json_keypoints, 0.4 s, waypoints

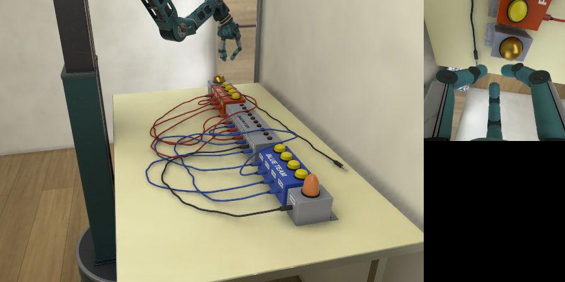R 494 287 967, -1 13 -99, -94 34 5, 26, tips 0 -21 152, 18 11 152, -18 11 153. Base. Camera 9 -1398 1417, 21 87 -45, 97 -24 -1
{"arm": {"points": [495.6, 271.3, 1086.1, 515.8, 278.9, 965.8, 472.6, 294.4, 968.4], "thumb": [0.0, -21.5, 152.3], "index": [18.2, 10.5, 152.4], "middle": [-18.4, 10.6, 152.6]}, "base": [0.0, 0.0, 0.000]}

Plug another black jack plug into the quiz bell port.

{"arm": {"points": [551.5, 346.2, 1079.8, 574.6, 349.6, 959.8, 528.7, 343.2, 959.8], "thumb": [0.0, -21.4, 152.3], "index": [17.8, 10.1, 151.6], "middle": [-18.7, 10.9, 152.7]}}
